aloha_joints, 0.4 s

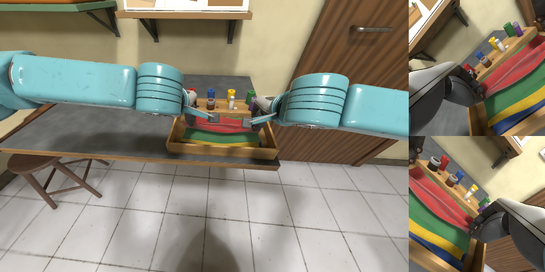R joints 113 40 -83 126 47 -91 83, 589 -127 65, 19 0 -98, 98 -1 19, 0, tips 16 40 124, 21 53 125, 4 52 124. L joints 125 30 -95 120 53 -86 92, 592 71 70, 19 0 -98, -98 1 -19, 0, tips 16 -40 124, 21 -54 125, 5 -53 124. Torso joints 84. Base. Head 4 46. Camera 260 6 352, 69 5 -72, 7 -100 0
[2.177, 0.517, -1.664, 2.088, 0.916, -1.500, 1.611, 0.00, 0.016, -0.040, 0.124, 0.021, -0.054, 0.125, 0.005, -0.053, 0.124, 1.967, 0.706, -1.454, 2.193, 0.824, -1.584, 1.451, 0.00, 0.016, 0.040, 0.124, 0.021, 0.053, 0.125, 0.004, 0.052, 0.124, 0.084, 0.000, 0.000, 0.000, 0.071, 0.804]

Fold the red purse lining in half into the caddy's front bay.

[2.174, 0.519, -1.666, 2.096, 0.917, -1.502, 1.618, 0.00, 0.017, -0.042, 0.123, 0.021, -0.052, 0.124, 0.005, -0.053, 0.124, 1.963, 0.707, -1.455, 2.197, 0.825, -1.586, 1.453, 0.00, 0.017, 0.042, 0.124, 0.021, 0.052, 0.125, 0.004, 0.052, 0.124, 0.085, 0.000, 0.000, 0.000, 0.070, 0.804]
